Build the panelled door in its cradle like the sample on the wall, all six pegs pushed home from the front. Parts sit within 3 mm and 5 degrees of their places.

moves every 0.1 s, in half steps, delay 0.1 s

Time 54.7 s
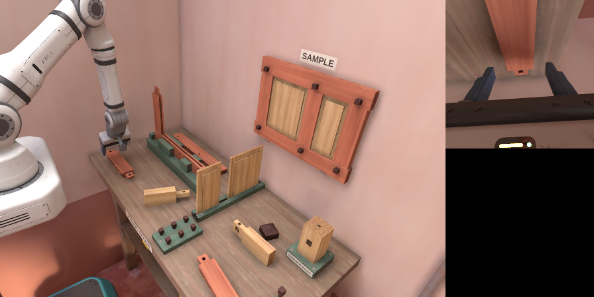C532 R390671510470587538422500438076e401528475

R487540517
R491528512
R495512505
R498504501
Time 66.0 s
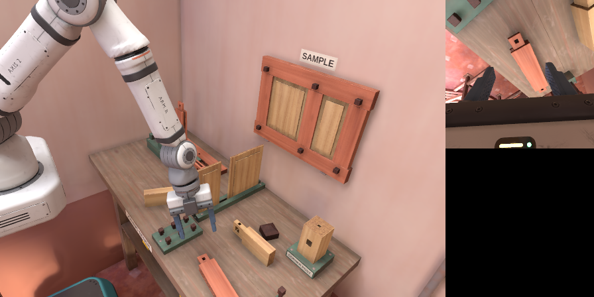C532 R493653381522595480596481519076e436513396

R569542409473472507500
R567544408474474505500
R562544411474476505500
R553544419476478504500
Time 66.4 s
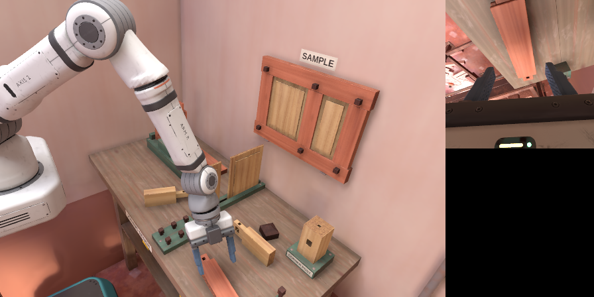C532 R506661362523591466591492540076e446525389

R540540436481482503500
R528532460489490503500
R516520480496496501500
R508510494498498499500
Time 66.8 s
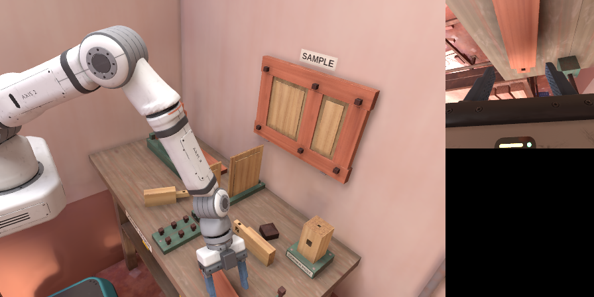C532 R513668350524588458587500549076e452537383

hold
hold
hold
hold
R503510497
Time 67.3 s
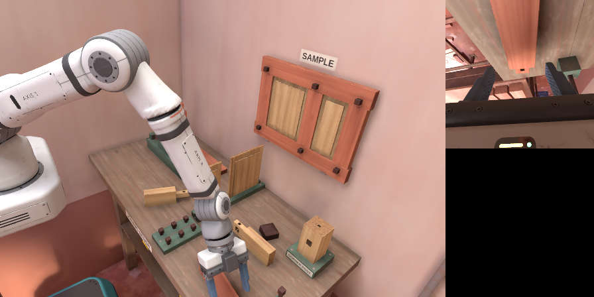C532 R514669349524587458587500550076e452538383

R508522492
R513540483
R516546480
R512542480
